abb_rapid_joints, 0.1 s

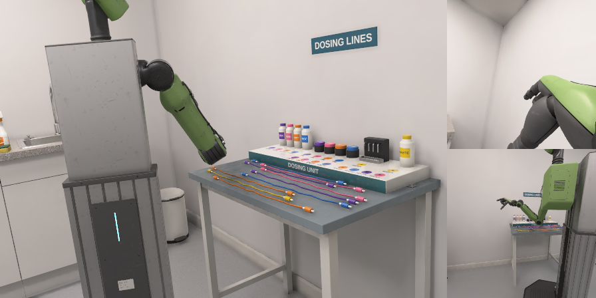R joints 7 28 133 -47 55, 565 -227 1114, 84 25 -48, 54 -38 75, 72, tips 15 -12 123, 15 105 124, 6 43 74, -10 40 66. Torso joints 696. Base. Camera -1243 -210 1220, 97 -11 -19, -13 -99 -9
MoveAbsJ [7.2,27.9,132.6,-46.5,54.6], vmax, fine, tool0;
g_MoveTo 71.7;
Set_thumb [15.1,-12.3,123.0];
Set_index [15.4,105.4,123.8];
Set_middle [5.9,43.4,74.0];
Set_ring [-10.1,40.1,66.2];
Set_torso [696.1];
Set_base [0.0,0.0,0.0];

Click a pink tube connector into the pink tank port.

MoveAbsJ [6.9,28.4,132.9,-46.5,55.1], vmax, fine, tool0;
g_MoveTo 71.5;
Set_thumb [14.9,-12.0,123.1];
Set_index [15.5,105.6,124.2];
Set_middle [5.8,42.9,74.5];
Set_ring [-10.2,39.9,66.3];
Set_base [0.0,0.0,-4.9];
